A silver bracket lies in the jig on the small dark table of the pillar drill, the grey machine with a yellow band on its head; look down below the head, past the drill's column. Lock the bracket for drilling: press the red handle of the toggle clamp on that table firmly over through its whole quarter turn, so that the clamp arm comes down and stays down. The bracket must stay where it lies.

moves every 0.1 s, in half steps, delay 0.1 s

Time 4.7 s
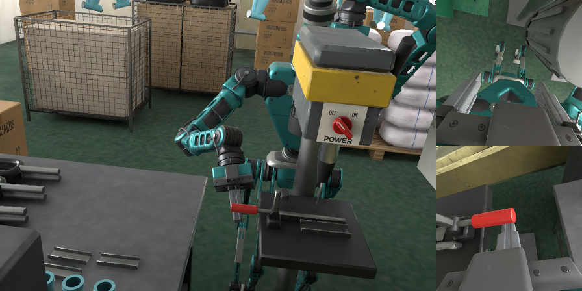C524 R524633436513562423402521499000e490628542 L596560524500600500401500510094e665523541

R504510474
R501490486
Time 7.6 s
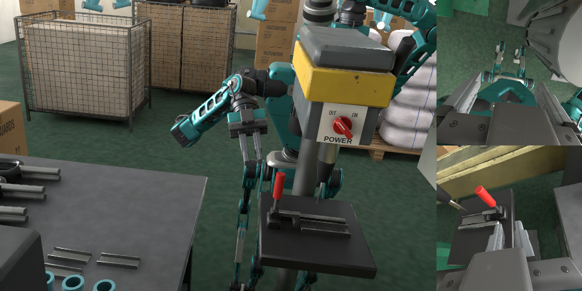C524 R531602459514561422402521499025e486620539 L596560524500600500401500510094e665524541

R498496524502500500540
R498500506500500500540
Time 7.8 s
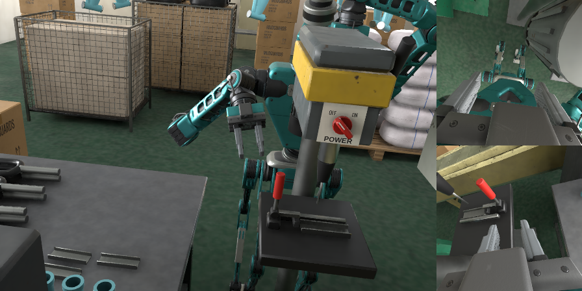C524 R531601465514561422402521499043e484620541 L596560524500600500401500510094e665524541

R500502500500500500540
R500500500500500500533
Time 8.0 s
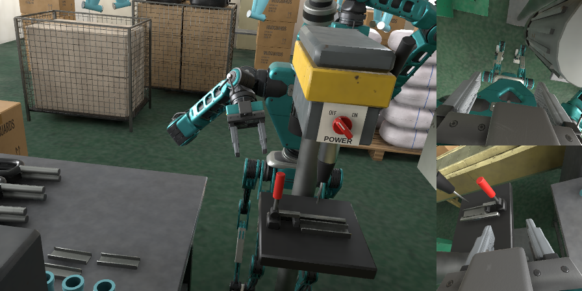C524 R531601466514561422402521499061e484620542 L596560524500600500401500510094e665524541

R500500500
hold
